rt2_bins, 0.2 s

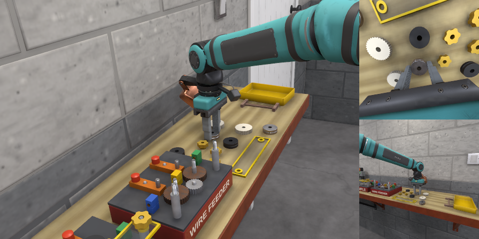R 504 -294 900, 0 0 -100, 14 99 0, 41. Camera 177 509 1350, 43 -80 -42, -90 -43 -9

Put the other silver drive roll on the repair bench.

0 128 128 128 128 128 128 183
